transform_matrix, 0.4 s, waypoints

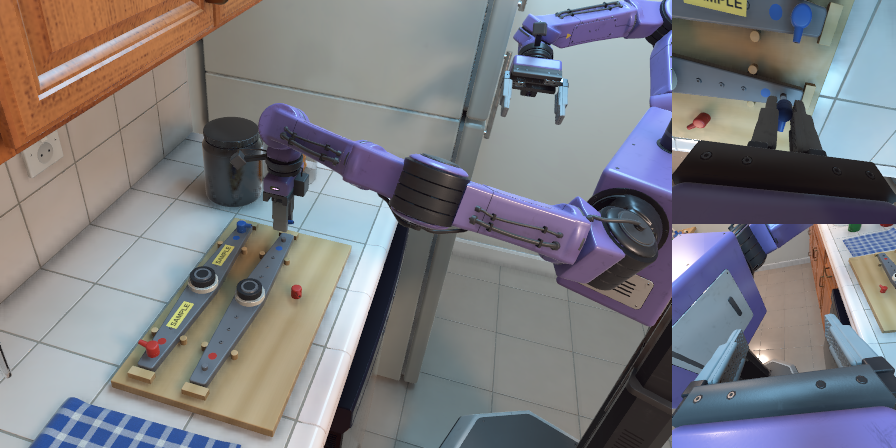R 306 -26 312, -40 80 -44, 90 44 -1, 94. L 622 341 85, 0 0 -100, 37 -93 0, 19. Camera 46 1003 742, 45 -66 -60, -79 -60 8
right matrix: -0.188 0.897 -0.400 0.306 0.398 0.441 0.804 -0.026 0.898 -0.008 -0.440 0.312; gripper: 0.094
left matrix: 0.930 0.367 -0.001 0.622 0.367 -0.930 -0.002 0.341 -0.002 0.002 -1.000 0.085; gripper: 0.019

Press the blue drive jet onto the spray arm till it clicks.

right matrix: -0.187 0.898 -0.399 0.306 0.398 0.440 0.805 -0.026 0.898 -0.008 -0.440 0.312
left matrix: 0.933 0.359 -0.001 0.621 0.359 -0.933 -0.002 0.340 -0.002 0.002 -1.000 0.067; gripper: 0.001
